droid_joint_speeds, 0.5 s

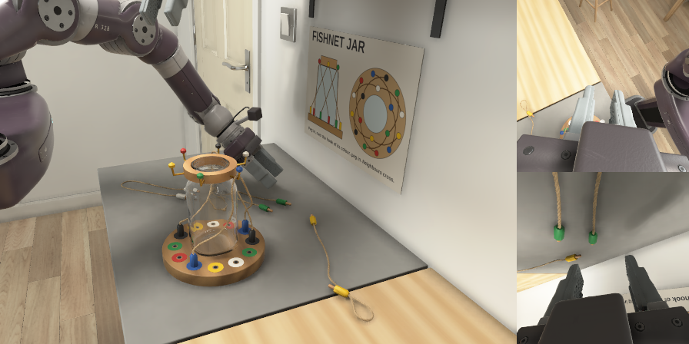R joints -36 64 27 50 -70 49 -53, 596 4 68, 59 -44 -68, 60 80 0, 56. L joints -39 35 -11 79 -137 -78 84, 333 -222 447, -39 -55 -74, -82 58 0, 23. Torso joints 776. Base. Camera 235 -812 487, 34 84 -42, 93 -37 0

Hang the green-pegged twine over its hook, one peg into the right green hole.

[0.05, 0.29, -0.09, -0.21, 0.01, 0.04, 0.03, 0.71, 0.00, 0.00, 0.00, 0.00, 0.00, 0.00, 0.00, 0.75, 0.000, 0.000, 0.000, 0.000]
